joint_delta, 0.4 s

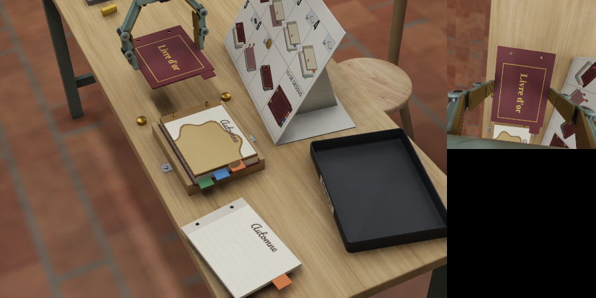R joints 38 58 60 1 63 -128, 824 -616 115, -1 2 -100, -100 0 1, 149. Torso joints 167. Camera 1245 753 1130, -27 -68 -68, -91 41 -5

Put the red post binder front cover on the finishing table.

R515554478494456489488
